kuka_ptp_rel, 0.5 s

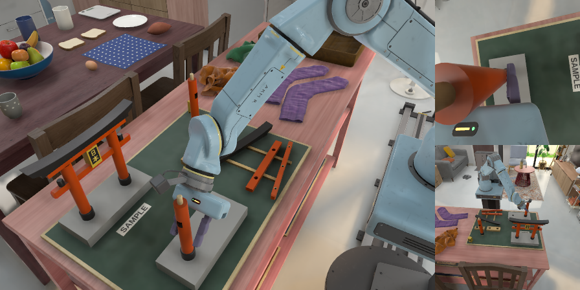R joints -31 49 12 92 62 32 56, 499 487 128, -1 71 -71, 100 2 0, 41. Torso joints 540. Base. Camera 232 748 660, 41 -63 -66, -85 -52 -3

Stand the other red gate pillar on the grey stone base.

PTP_REL {A1 0.53, A2 -0.89, A3 -0.75, A4 -0.01, A5 -1.60, A6 1.59, A7 0.64}
GRIP(41.8)
